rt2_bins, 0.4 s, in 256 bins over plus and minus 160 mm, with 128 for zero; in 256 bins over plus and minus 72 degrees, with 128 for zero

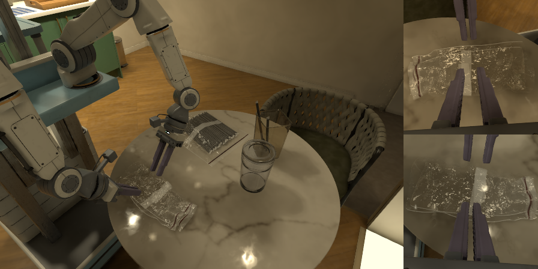R 661 26 828, 6 62 -78, 100 -9 1, 6. L 672 113 849, -7 -60 -80, -99 11 0, 20. Camera 1072 -223 1411, -43 63 -64, 83 56 0

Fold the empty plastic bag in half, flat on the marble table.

0 74 140 119 124 129 120 230 99 133 127 127 128 124 193
